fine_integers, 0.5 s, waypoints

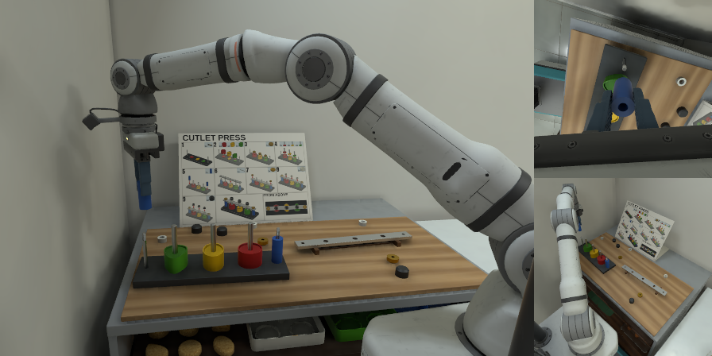R 480 560 223, 0 -1 -100, 95 30 -1, 25. Base. Camera -292 488 469, 93 -24 -29, -24 -97 3
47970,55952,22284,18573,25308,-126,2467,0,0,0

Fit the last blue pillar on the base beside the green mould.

48141,56527,12909,18122,25670,2,1487,2,3,-1
